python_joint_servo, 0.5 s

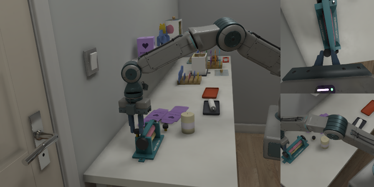R joints -44 52 -18 63 16 67 111, 599 373 107, 0 1 -100, -100 -8 0, 24. Torso joints 544. Base. Camera 122 1200 543, 46 -84 -30, -89 -45 -8
arm.servo_j([-0.765, 0.909, -0.322, 1.100, 0.280, 1.168, 1.942])
arm.gripper.move(0.024)
torso.move(0.544)
base.move(0.000, 0.000, 0.000)

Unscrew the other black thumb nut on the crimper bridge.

arm.servo_j([-0.644, 0.886, -0.082, 1.102, 0.072, 1.147, 0.928])
arm.gripper.move(0.000)
